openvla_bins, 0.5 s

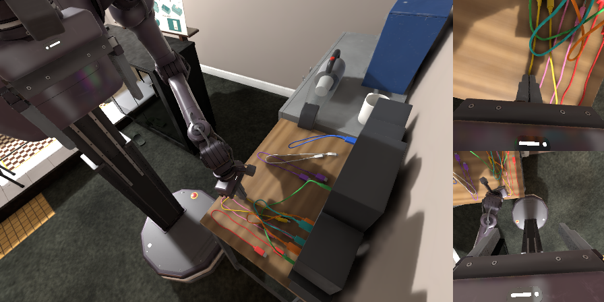R -184 -55 317, 15 62 77, -61 67 -42, 110. L 54 149 720, 41 67 62, -42 74 -51, 1. Base. Camera 676, -16 -62 -77

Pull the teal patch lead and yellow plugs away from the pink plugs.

128 128 128 128 128 128 255 110 81 167 139 172 182 0 128 128 128
